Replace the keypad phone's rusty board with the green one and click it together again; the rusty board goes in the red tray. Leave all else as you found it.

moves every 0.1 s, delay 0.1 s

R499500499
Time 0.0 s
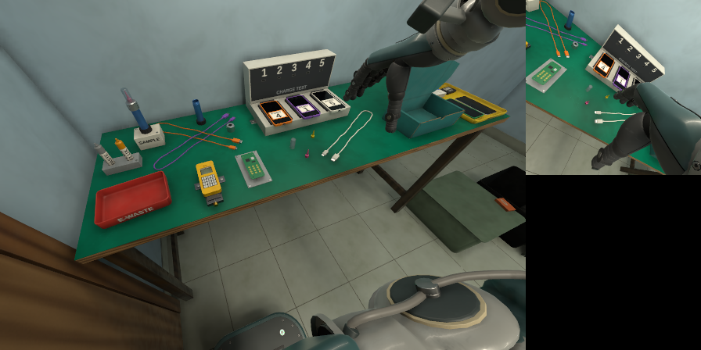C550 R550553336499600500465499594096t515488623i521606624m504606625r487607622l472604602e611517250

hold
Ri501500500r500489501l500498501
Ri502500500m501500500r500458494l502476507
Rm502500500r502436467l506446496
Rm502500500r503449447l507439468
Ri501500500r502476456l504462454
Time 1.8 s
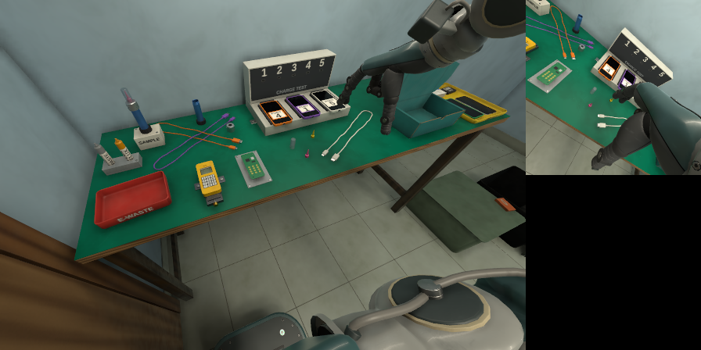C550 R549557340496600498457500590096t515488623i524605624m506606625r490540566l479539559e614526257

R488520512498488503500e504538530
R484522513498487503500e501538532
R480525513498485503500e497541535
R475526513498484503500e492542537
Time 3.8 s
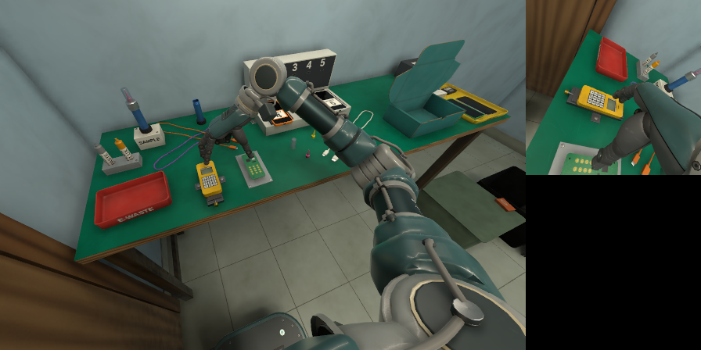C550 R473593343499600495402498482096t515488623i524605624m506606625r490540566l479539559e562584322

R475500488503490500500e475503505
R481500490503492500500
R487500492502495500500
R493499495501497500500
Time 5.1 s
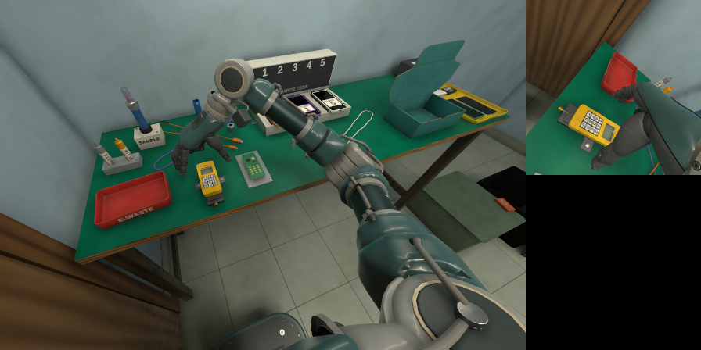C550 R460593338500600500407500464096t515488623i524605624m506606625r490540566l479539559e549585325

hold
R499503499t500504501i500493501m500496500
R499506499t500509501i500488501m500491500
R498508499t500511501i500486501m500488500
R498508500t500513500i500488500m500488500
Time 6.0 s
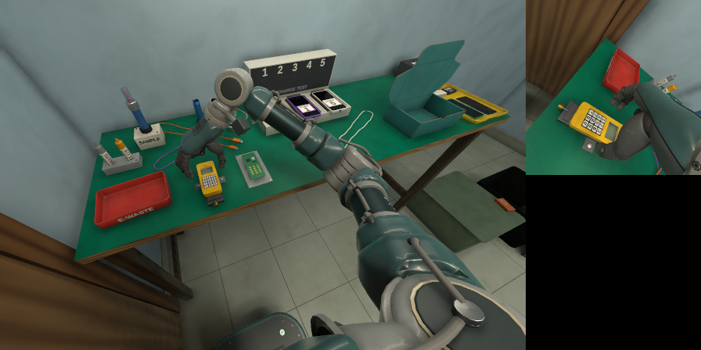C550 R460598338500600500407500464067t515506624i524588626m506588625r490540566l479539559e549587324

R498507500t500513500i500495500m500495500r500501498l500501498
R498508500t500503500i500499500m500498500r500501500l500501500
R498509500t500497500l500500501
R499510499r500500501
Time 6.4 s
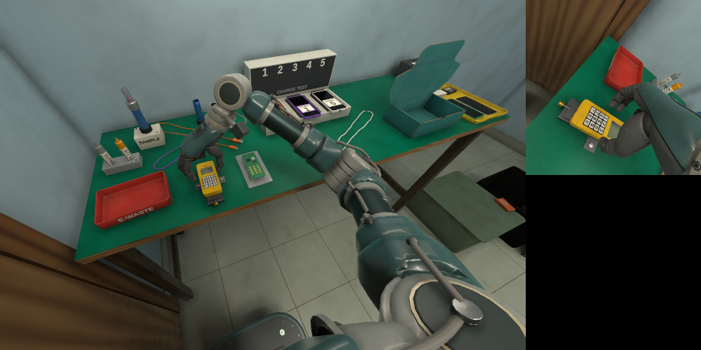C550 R459601338501600500407500463055t515514624i524584626m506585625r490540566l479540559e549588323

R499511498i500501500
R500510498
R500506499
hold
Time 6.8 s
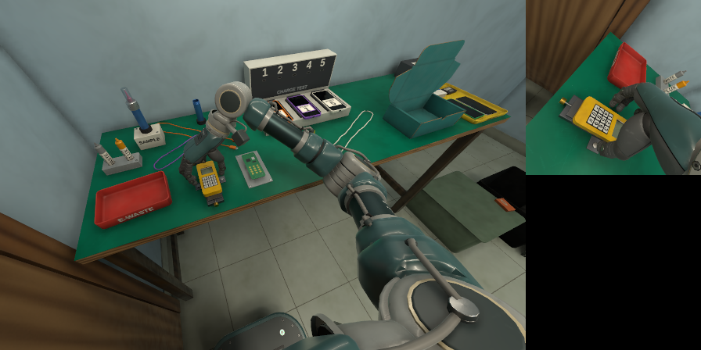C550 R459605338501600500407500463061t515509624i524585626m506585625r490540566l479539560e550590322

R499500499
Rt500503500i500498500m500497500
Rt500505500i500496500m500495500
Rt500505500i500496500
Rt500505500i500495500m500495500
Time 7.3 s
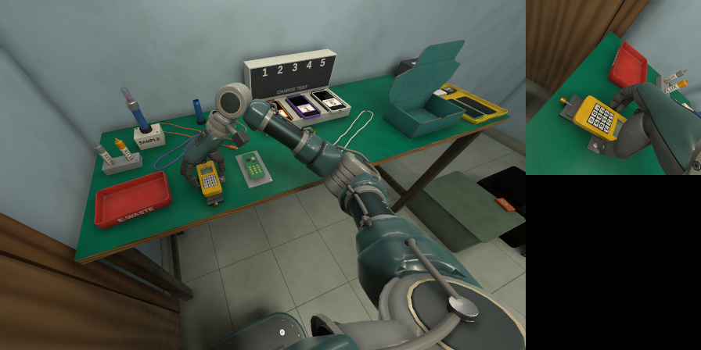C550 R459606338501600500407500463054t515513624i524582626m506581625r490540566l479539560e550591322

Rt500504500i500495500m500495500
Rt500504500i500495500m500495500
Rt500499500i500495500m500495500
Ri500498500m501500500
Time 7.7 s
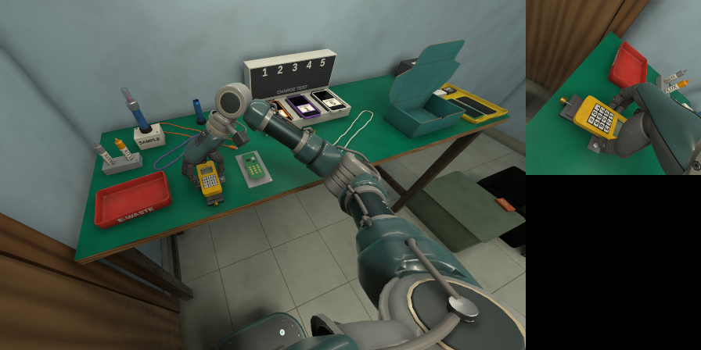C550 R459606338500600500407500463048t515514625i524577626m506577626r490540566l479539560e550591322

Rt501518497i499492498m500492497r500500498l500500499
Rt503537490i499484496m500484494r500500497l501500497
Rt505548482i498477494m499477492
Rm499478492r500500497l501501497
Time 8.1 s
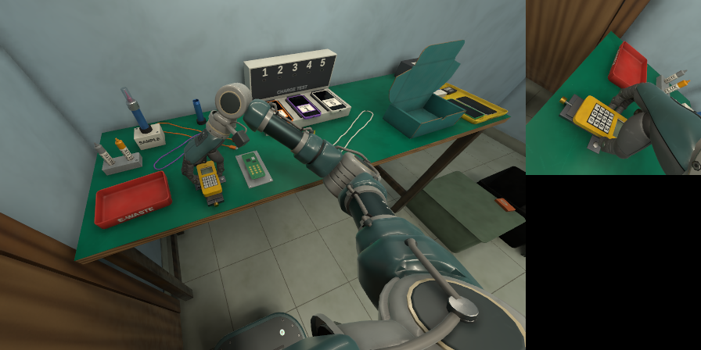C550 R459606338501600500407500463044t515516624i524575625m506575625r490540564l479539558e550591322

Rt505547482i497475494m499476492r500500497l501500497
Ri497475493m499476491
Rr500500497l500500498
hold
R500497499r500501497l500500498
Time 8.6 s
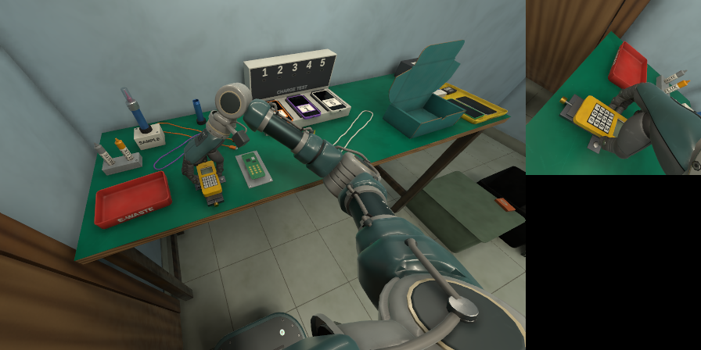C550 R459606338501600500407500463043t515517624i523575625m506575625r490540561l479539555e550591322

R500493499
R499489499r500501498l500501498
R499484499
R500484498
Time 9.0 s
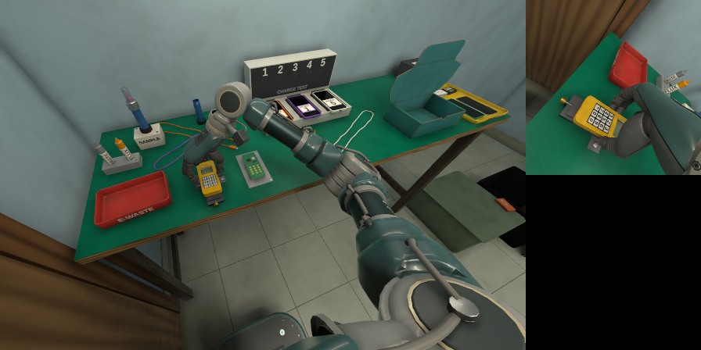C550 R459604338501600500407500463043t515517624i523575625m506575625r490541558l479540552e550590322

R500487499r500501499l500501499
R505486503500501500500
R514484509501504500500
R528486517501508500500t504547481r499501499
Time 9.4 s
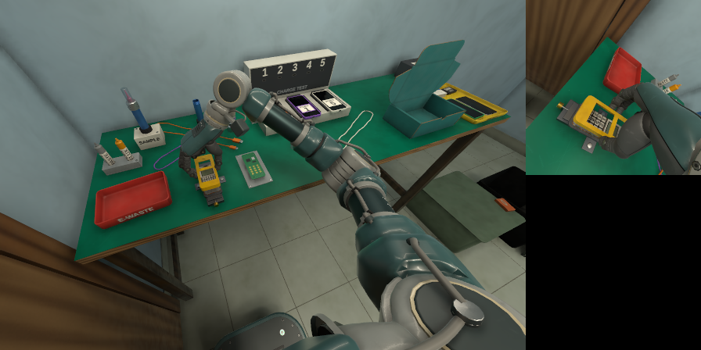C550 R461597339500600500407500464043t515517624i523575625m506575625r490542557l478541551e550586324

R540492524500512500500
R547497529499515500500
R549499530500516499500
R549500530500516499500
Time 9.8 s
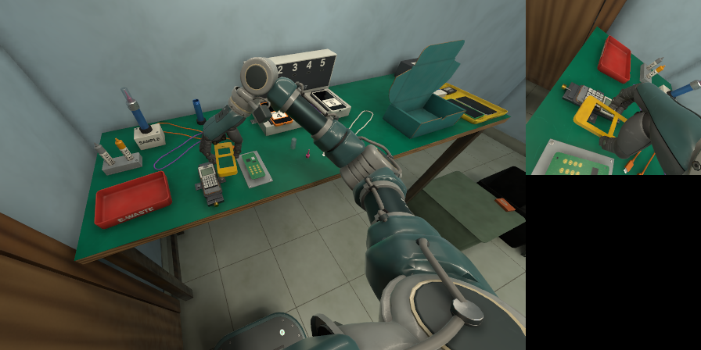C550 R476595349500600499402500481043t515517624i523575625m506575625r490543556l478541551e564585321

R550499531500515499500
R550500531500515500500
R549502531501516499500
R543509527501514499500
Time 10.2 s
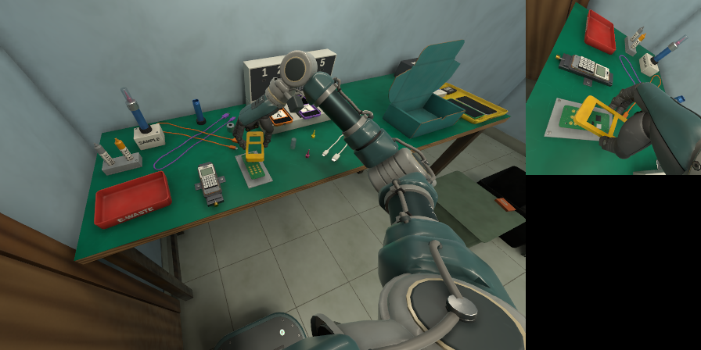C550 R494595361500600499400500499043t515517624i523575625m506575625r490543556l478541551e574583317

R533520520500511499500
R520527512500506500500
R509526505e509506491
R503517501e505503495
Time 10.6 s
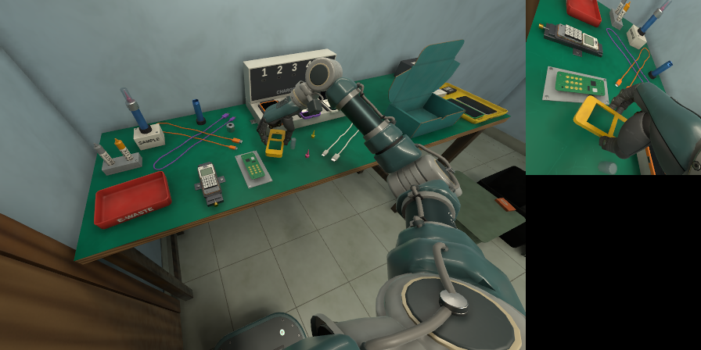C550 R508602370500600499401501515043t515517624i523575625m506575625r490543556l478541551e582584312

R500508499
hold
hold
hold
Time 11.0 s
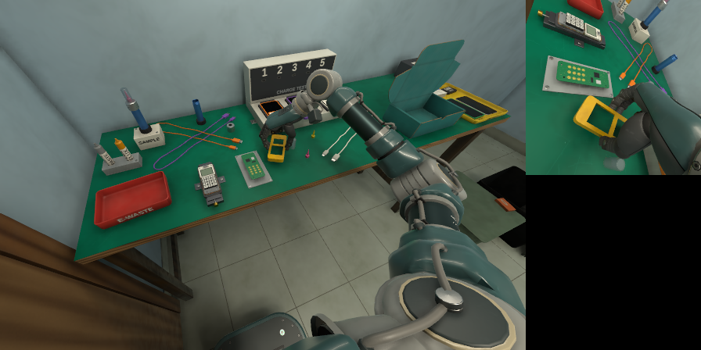C550 R509607370500600499401501515043t515517624i523575625m506575625r490543556l478541551e583584310

R499503499
R499508499500499500500
R499511499
R499509499t502537488i499481495m500482494
R499505499t500513498i500494499m500494499
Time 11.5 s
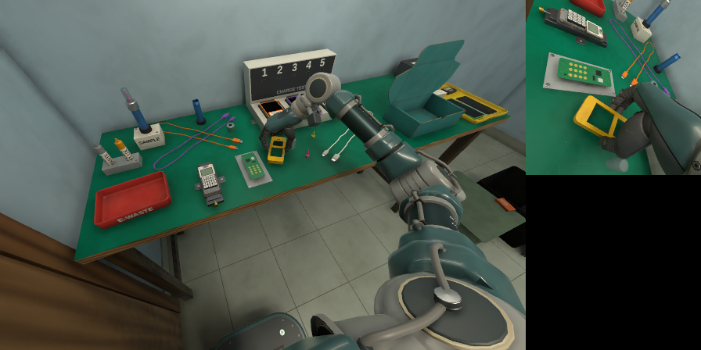C550 R509609370500600499401500515043t515517624i523575625m506575625r490543556l478541551e583585310

Rt500499500i500501500m500501500
hold
Rt501499500i499502500m500502500
Rt500499500i500502500m500502500
